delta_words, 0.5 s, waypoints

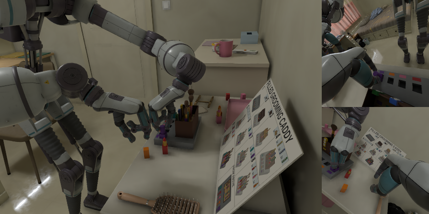R -97 374 579, 22 97 -3, 96 -22 -14, 13, tips 22 35 154, 23 82 155, 9 54 93. L -25 447 751, -1 100 0, 93 1 38, 7, tips 22 -40 153, 24 -79 155, 9 -55 79. Base. Camera 528, -3 44 90, 100 7 0

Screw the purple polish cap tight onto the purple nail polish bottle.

R open 1t500500500i500500500m500500500 L right 0 ccw 31 open 5t500503500i499497500m500501500 B500500500
